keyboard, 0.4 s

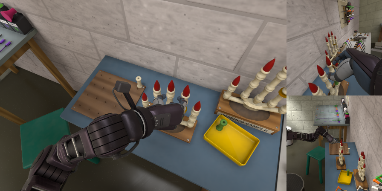R 41 394 221, 17 60 78, 98 0 -22, 17, tips 13 19 104, 13 60 105, 5 37 64, -8 34 55, -17 33 50. Base. Camera 672, -7 86 51, 100 8 0

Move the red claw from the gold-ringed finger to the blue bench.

> d31 f6 s9 k1 q4
